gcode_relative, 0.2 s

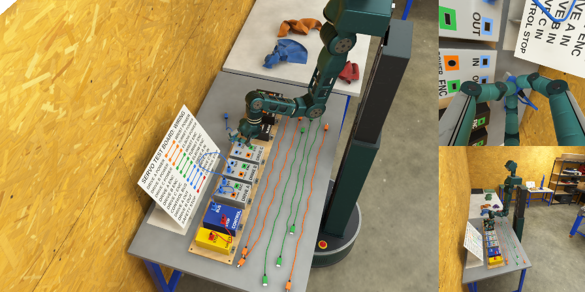R 416 177 158, 57 4 -82, 78 -34 53, 6, tips 0 -2 144, 14 8 150, -14 8 150. Base. Camera 43 1266 1556, 24 -58 -78, -94 -32 -5

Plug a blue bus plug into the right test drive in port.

G91 G1 X-10.0 Y4.5 Z-13.6 A-7.5 B-2.4 C8.2 S7.2
